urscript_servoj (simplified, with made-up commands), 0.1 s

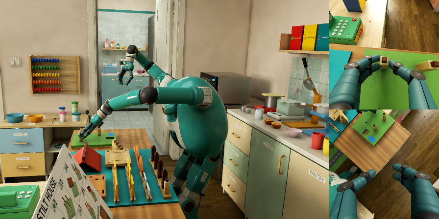R joints 137 111 -80 124 -59 90 -75, 362 -304 321, 31 21 -93, 53 -85 -2, 38, tips 0 -28 145, 12 27 147, -12 27 146. L joints 111 32 -96 77 -126 54 -10, 686 -19 65, 69 -10 -72, -16 -99 -1, 15, tips 0 17 145, 12 -16 146, -12 -16 146. Torso joints 442. Base. Camera 897 1650 578, -39 -90 -21, -92 39 3
right: servoj([2.3989, 1.9379, -1.4012, 2.1622, -1.0237, 1.5782, -1.3049])
right: rq_move(179)
right: set_thumb([0.000, -0.028, 0.145])
right: set_index([0.012, 0.027, 0.147])
right: set_middle([-0.012, 0.027, 0.146])
left: servoj([1.9314, 0.5515, -1.6763, 1.3506, -2.2014, 0.9455, -0.1677])
left: rq_move(224)
left: set_thumb([0.000, 0.017, 0.145])
left: set_index([0.012, -0.016, 0.146])
left: set_middle([-0.012, -0.016, 0.146])
set_torso([0.442])
set_base([0.000, 0.000, 0.0000])

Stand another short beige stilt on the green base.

right: servoj([2.4000, 1.9386, -1.4000, 2.1628, -1.0231, 1.5792, -1.3042])
right: rq_move(178)
right: set_thumb([0.000, -0.027, 0.145])
right: set_index([0.012, 0.026, 0.147])
left: servoj([1.9539, 0.5664, -1.6637, 1.3622, -2.1741, 0.9599, -0.1875])
left: rq_move(213)
left: set_thumb([0.000, 0.019, 0.145])
left: set_index([0.012, -0.019, 0.146])
left: set_middle([-0.012, -0.020, 0.146])
